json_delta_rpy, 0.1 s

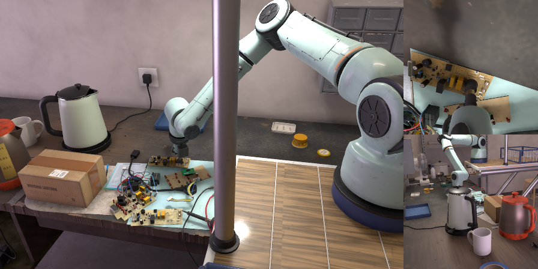R 597 449 757, 8 8 -99, 60 -80 -2, 0. Camera -283 146 1408, 84 21 -51, 23 -97 -3

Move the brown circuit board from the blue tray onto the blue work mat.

{"arm": {"position": {"x": -0.2, "y": 0.3, "z": -2.0}}}
